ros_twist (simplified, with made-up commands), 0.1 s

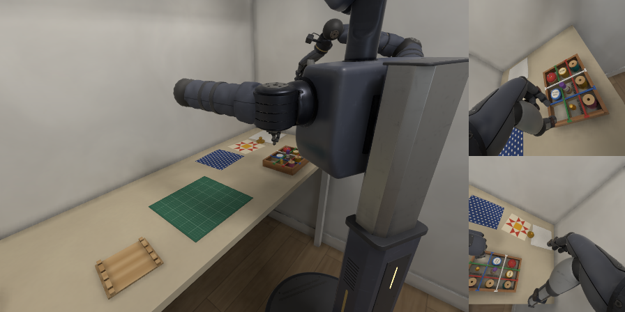R 478 -150 401, 0 0 -100, 98 19 0, 96, tips 15 -12 123, 21 106 124, 4 106 125, -13 107 122, -28 104 102. L 450 12 153, -1 0 -100, -67 74 1, 10, tips 15 -29 124, 15 -65 126, 6 -44 70, -10 -40 62, -21 -40 56. Base. Camera -426 488 542, 87 -27 -42, -32 -95 -6

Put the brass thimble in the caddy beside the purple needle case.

right_twist: {linear: {x: 0.000, y: 0.000, z: 0.000}, angular: {x: 0.00, y: 0.00, z: 0.00}}
right_gripper: {position: 0.096}
right_thumb: {thumb_x: 0.000, thumb_y: 0.000, thumb_z: 0.000}
right_index: {index_x: 0.000, index_y: 0.000, index_z: 0.000}
right_middle: {middle_x: 0.000, middle_y: 0.000, middle_z: 0.000}
right_ring: {ring_x: 0.000, ring_y: 0.000, ring_z: 0.000}
right_little: {little_x: 0.000, little_y: 0.000, little_z: 0.000}
left_twist: {linear: {x: 0.000, y: 0.237, z: 0.087}, angular: {x: 0.00, y: -0.02, z: 0.25}}
left_gripper: {position: 0.010}
left_thumb: {thumb_x: 0.000, thumb_y: 0.000, thumb_z: 0.000}
left_index: {index_x: 0.000, index_y: 0.000, index_z: 0.000}
left_middle: {middle_x: 0.003, middle_y: 0.003, middle_z: 0.012}
left_ring: {ring_x: 0.000, ring_y: 0.000, ring_z: 0.000}
left_little: {little_x: 0.000, little_y: 0.000, little_z: 0.000}
cmd_vel: {linear: {x: 0.000, y: 0.000}, angular: {z: 0.00}}
